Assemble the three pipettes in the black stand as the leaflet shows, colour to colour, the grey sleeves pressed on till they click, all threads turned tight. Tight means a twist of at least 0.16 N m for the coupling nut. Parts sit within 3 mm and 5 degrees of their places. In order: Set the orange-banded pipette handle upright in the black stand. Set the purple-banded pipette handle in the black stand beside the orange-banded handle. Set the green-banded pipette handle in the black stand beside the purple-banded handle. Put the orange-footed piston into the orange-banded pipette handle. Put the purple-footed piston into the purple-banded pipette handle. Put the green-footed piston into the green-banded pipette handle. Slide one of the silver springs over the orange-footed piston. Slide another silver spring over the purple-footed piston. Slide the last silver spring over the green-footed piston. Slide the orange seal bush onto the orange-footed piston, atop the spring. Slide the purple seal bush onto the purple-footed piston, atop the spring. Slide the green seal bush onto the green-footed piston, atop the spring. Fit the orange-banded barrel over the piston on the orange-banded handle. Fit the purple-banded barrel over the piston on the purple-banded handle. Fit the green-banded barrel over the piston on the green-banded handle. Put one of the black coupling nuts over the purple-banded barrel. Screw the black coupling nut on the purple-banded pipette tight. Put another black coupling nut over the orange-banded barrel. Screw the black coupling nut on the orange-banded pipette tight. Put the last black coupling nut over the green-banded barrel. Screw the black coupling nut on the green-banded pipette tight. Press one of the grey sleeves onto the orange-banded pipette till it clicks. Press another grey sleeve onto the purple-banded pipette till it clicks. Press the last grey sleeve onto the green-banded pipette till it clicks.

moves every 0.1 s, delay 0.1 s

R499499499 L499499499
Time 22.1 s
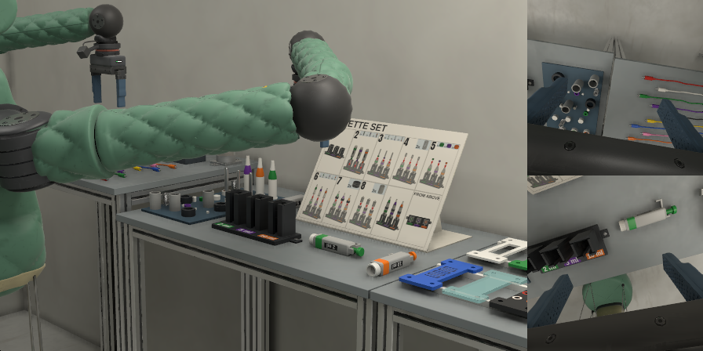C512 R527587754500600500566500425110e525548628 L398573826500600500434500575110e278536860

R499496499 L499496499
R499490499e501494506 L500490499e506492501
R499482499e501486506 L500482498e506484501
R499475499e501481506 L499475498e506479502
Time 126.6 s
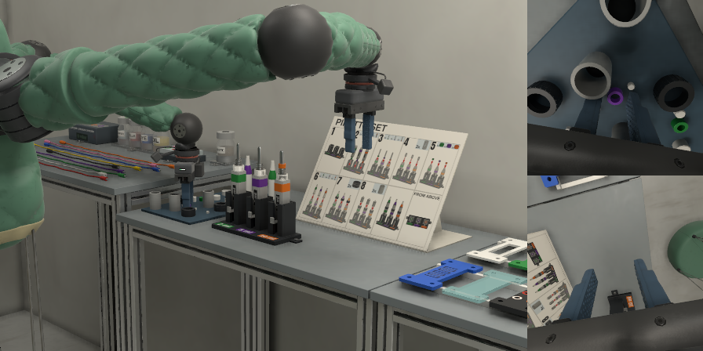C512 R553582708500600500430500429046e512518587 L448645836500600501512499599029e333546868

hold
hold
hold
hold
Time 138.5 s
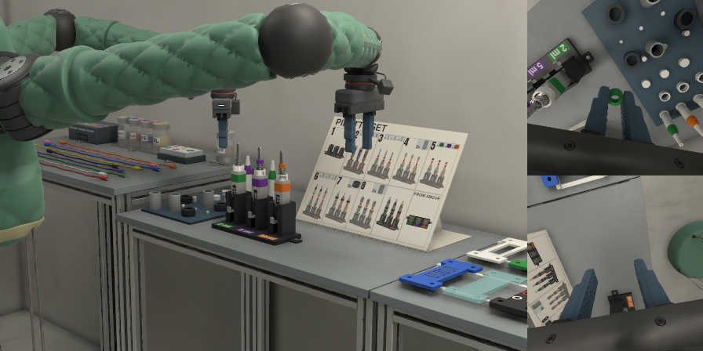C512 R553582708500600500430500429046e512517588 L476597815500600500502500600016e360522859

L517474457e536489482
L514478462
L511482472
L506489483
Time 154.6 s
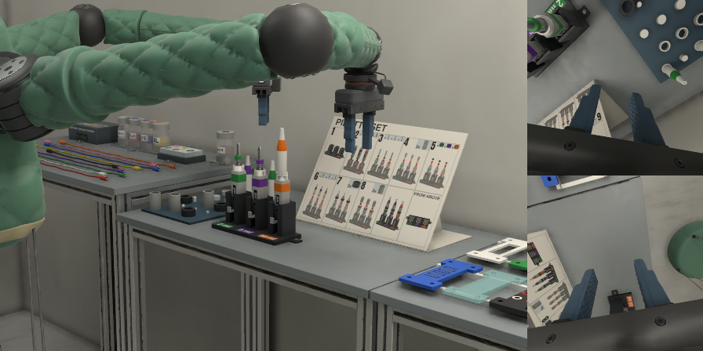C512 R553582709500600500430500429046e512517587 L500588831500600500513500599036e373523853

L489521549e495520506
L488522550e497519505
L489521548
L489521548
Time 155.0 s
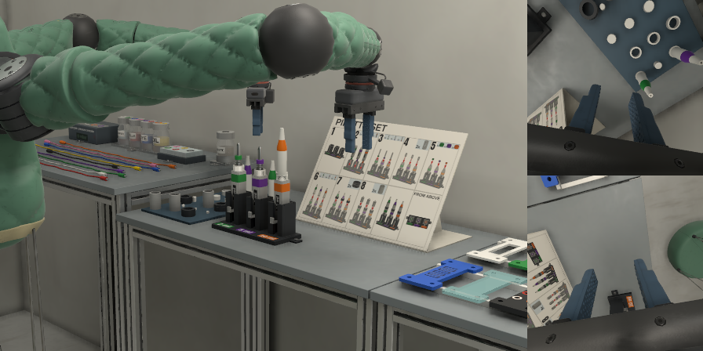C512 R553582708500600500430500429046e512517587 L496597849500600500513500599036e369527856

L488523550
L489522550e504518500
L489521546
L490517542
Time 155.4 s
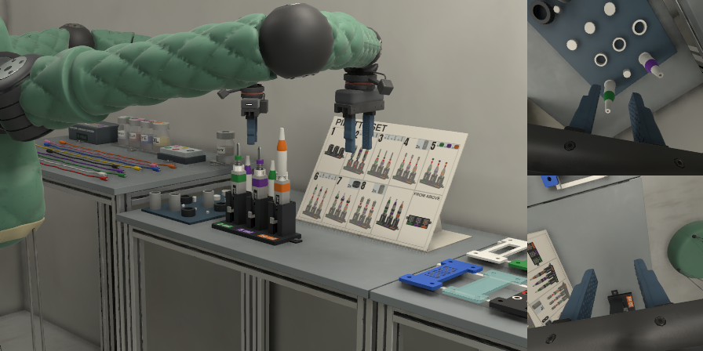C512 R553582709500600500430500429046e512517587 L491607869500600500512500599036e365534859

L493512530
L495508519
L497502508
hold
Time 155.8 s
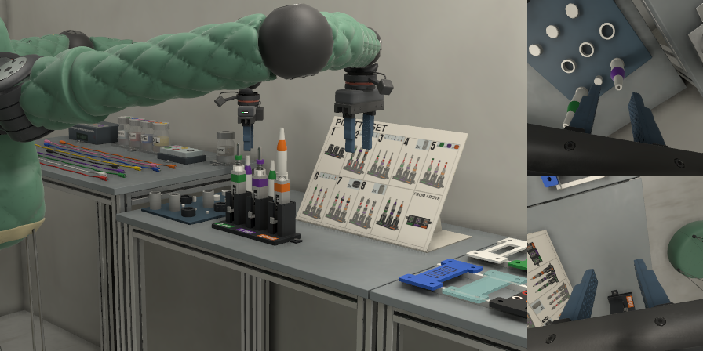C512 R553582708500600500430500429046e512517587 L489613883500600500513500599036e364539859

hold
hold
L499504500
L499510500
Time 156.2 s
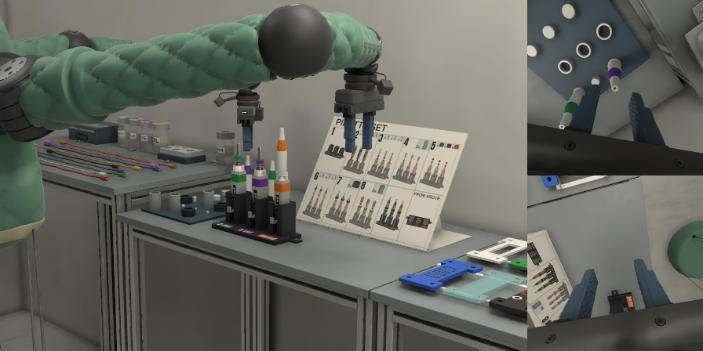C512 R553582708500600500430500429046e512517587 L488613884500600501512499599036e364539859

L498520500e515515495
L498527500e513516494
Re504500509 L498533500
L498534500
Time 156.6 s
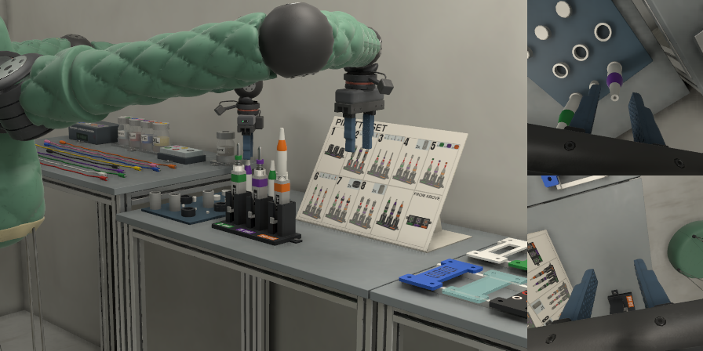C512 R552583708500600500430500429046e512518587 L488623884500600501512499599036e365543859

L498530500
L497530499
L498520500
L499512500
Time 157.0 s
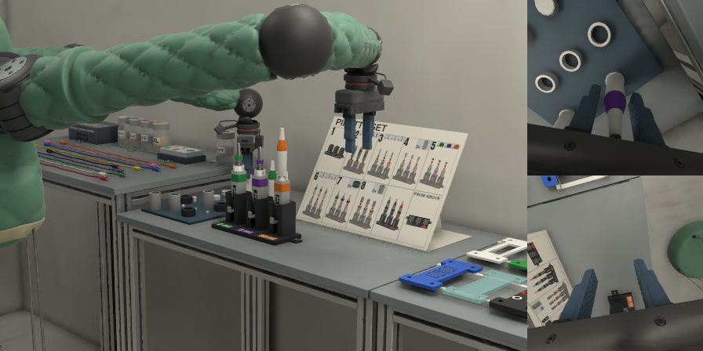C512 R553582708500600500430500429046e512517587 L488636884500600500512500599036e367550858

L499504500
hold
hold
L498498500500500500464
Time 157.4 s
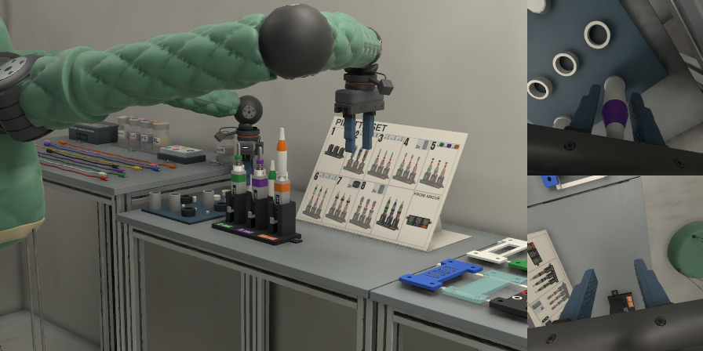C512 R553582708500600500430500429046e512517587 L488639884500600501512499599036e367551858

L498499500
hold
hold
hold
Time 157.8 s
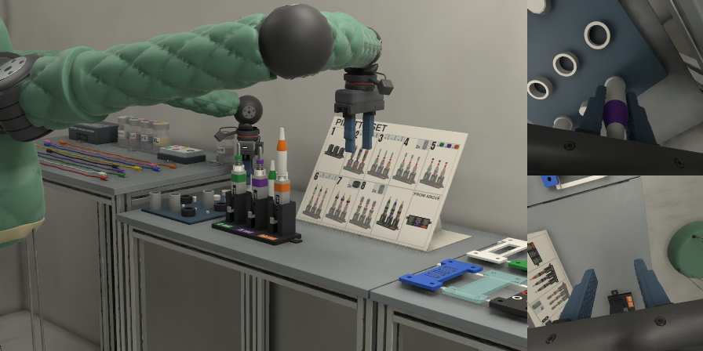C512 R553582708500600500430500429046e512517587 L488639884500600501512499599023e367551858

hold
L499495500
L499489500
L498476499
L498463497
L499453492e505482497
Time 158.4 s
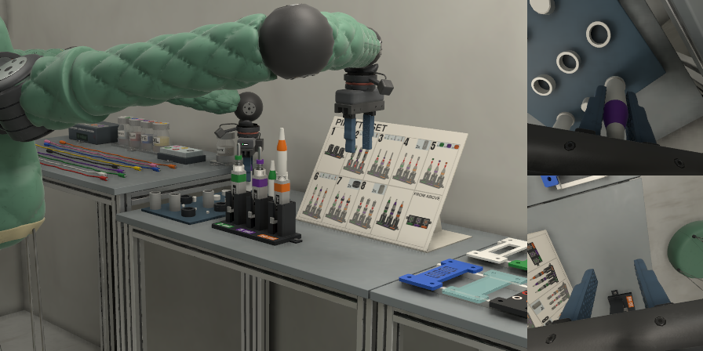C512 R553582709500600500430500429046e512517587 L488635884500600501512499599023e366549859

L499451483e507479497
L501453472e508479496
L502463461e510485495
L503470454e510489495
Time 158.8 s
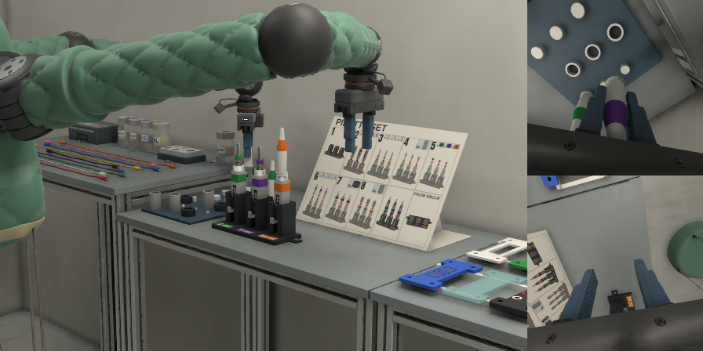C512 R552582708500600500430500429046e512517587 L489615877500600501512499599023e363538859

L503475451e513490494
L503479449e515492493
L503480449499500500500e516493492
L503479448e516494492
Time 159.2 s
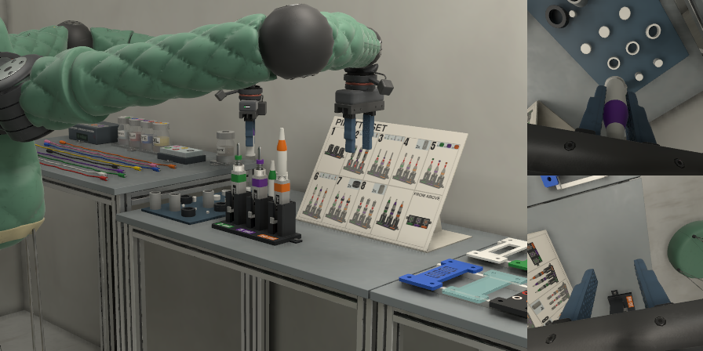C512 R553582708500600500430500429046e512517587 L491605856500600501512499599023e364531859

L503479449e517493491
L503479448e519493490
L503479448e522491488
L503480448e523492487
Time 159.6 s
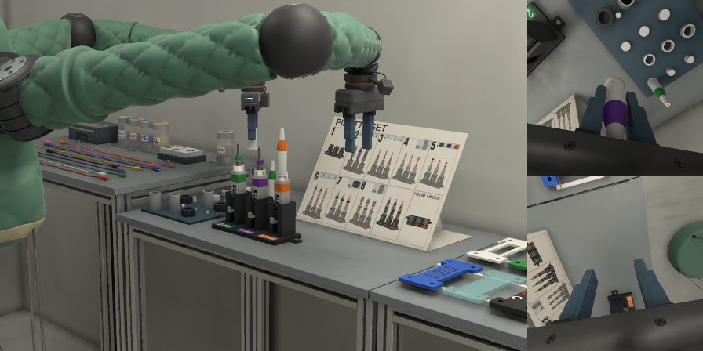C512 R553582708500600500430500429046e512517587 L493596832500600501512499599023e369524855

L503479447e524492486
L503479448e525492485
L503478449e526492484
L503479449e526492483
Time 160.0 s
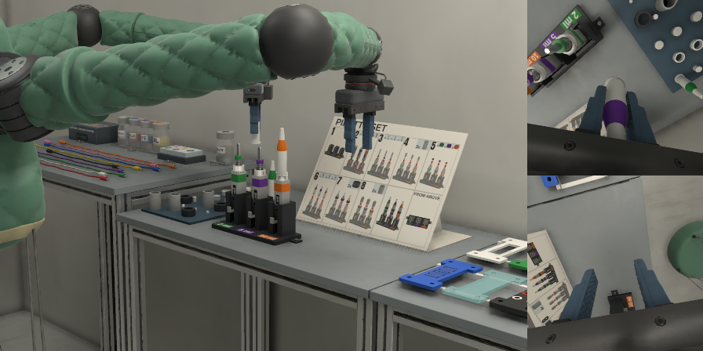C512 R553582708500600500430500429046e512517587 L496588813500600501512499599023e375520852

L503480449e526492482
L502483451e526494482
L502489454e526497482
L501498466
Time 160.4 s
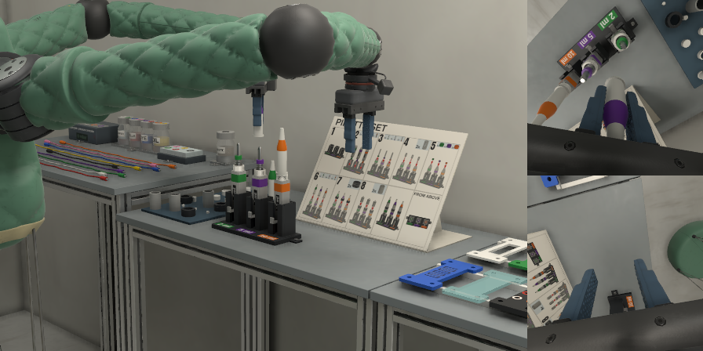C512 R553582708500600500430500429046e512517588 L498581791500600501512499599023e383514845

L500507481
L499509495
L498505500
L498500501
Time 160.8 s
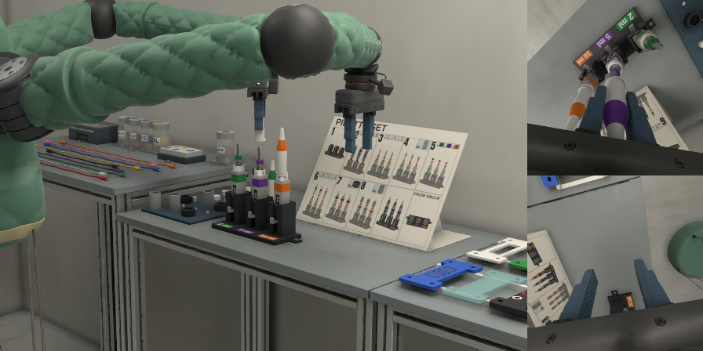C512 R553582708500600500430500429046e513517588 L499583781500600500512500599023e388515843

hold
hold
hold
L499504500
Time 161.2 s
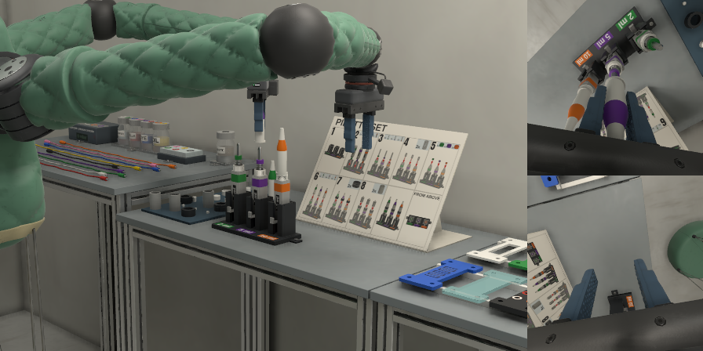C512 R553582708500600500430500429046e512517588 L499583781500600500512500599023e388515843

L499511499
L499517499
L499520500e509514497
L498521500e507513498
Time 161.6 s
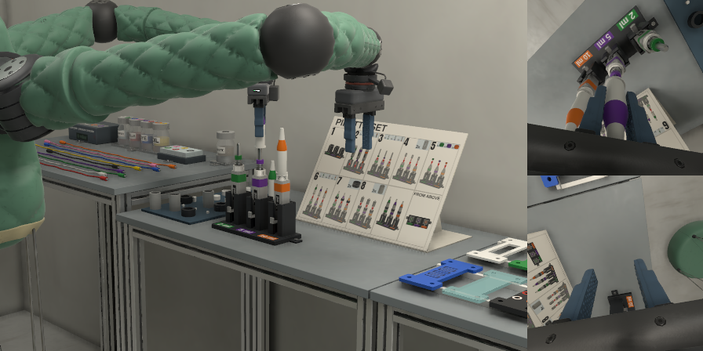C512 R553582708500600500430500429046e513517588 L499587781500600500512500599023e389518843

L498519500
L498517500
L498514501
L498512501
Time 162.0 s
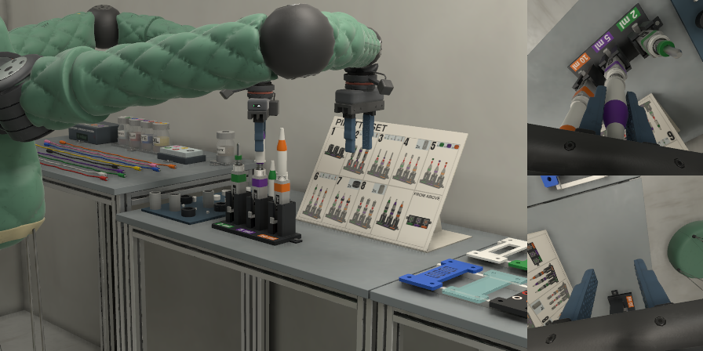C512 R553582708500600500430500429046e512517588 L499597781500600500512500599023e389522843

L498512500
L498513499
hold
hold
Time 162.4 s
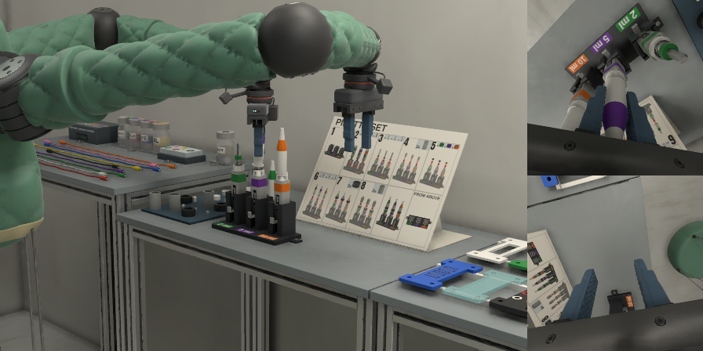C512 R552582708500600501430500429046e513517588 L498600781500600501512499599023e390524843

hold
hold
hold
hold
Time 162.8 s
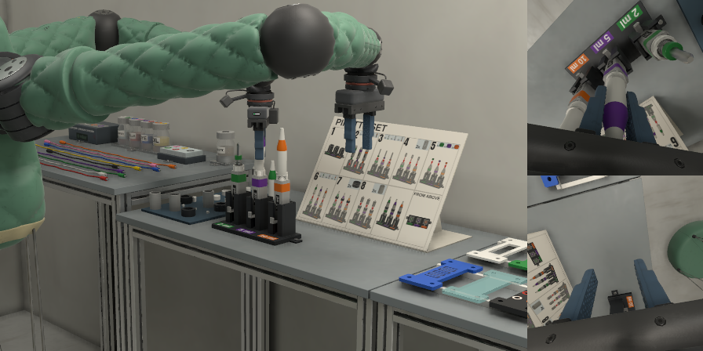C512 R553582708500600500430500429046e513517588 L499600781500600500512500599023e389524844

hold
L498500501
L498500501500500500513
hold
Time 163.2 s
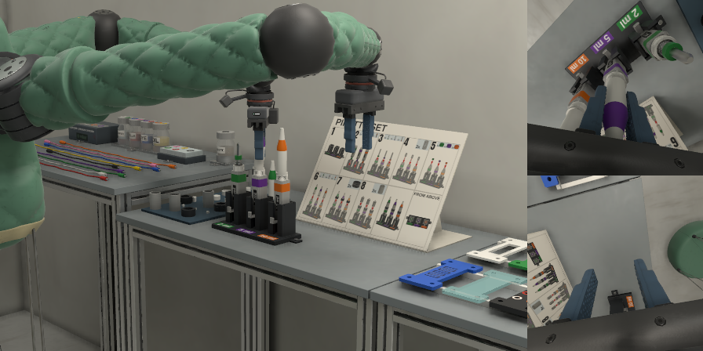C512 R553582708500600500430500429046e513517588 L499600781501600500512500599023e389524844

hold
hold
L498498500
L499492500
L499483500
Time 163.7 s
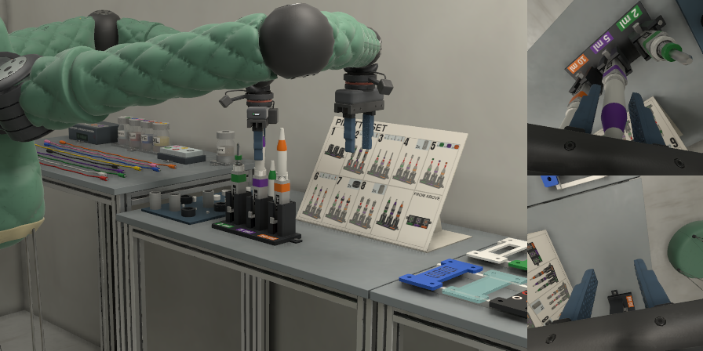C512 R553582708500600500430500429046e513517588 L499600781500600500512500599036e389524844

L498467499e504486494
L497455500e502480494
L498447503e501479494
L499446510e500482495
